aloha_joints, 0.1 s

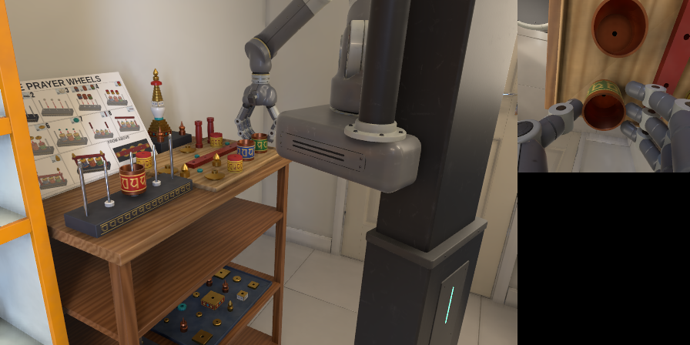R joints 53 52 46 99 -64 59 -29, 594 -186 64, 0 0 -100, 88 47 0, 55, tips 0 -40 176, 30 36 178, 0 38 178, -30 36 178. Torso joints 832. Base. Camera -381 669 396, 71 -62 -34, -65 -76 2
[0.921, 0.914, 0.805, 1.733, -1.115, 1.022, -0.502, 0.36, 0.000, -0.040, 0.176, 0.030, 0.036, 0.178, 0.000, 0.038, 0.178, -0.030, 0.036, 0.178, 0.832, 0.000, 0.000, 0.000]

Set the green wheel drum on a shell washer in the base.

[0.920, 0.915, 0.805, 1.732, -1.115, 1.023, -0.502, 0.25, 0.000, -0.029, 0.173, 0.030, 0.032, 0.177, 0.000, 0.032, 0.176, -0.030, 0.032, 0.177, 0.832, 0.000, 0.000, 0.000]
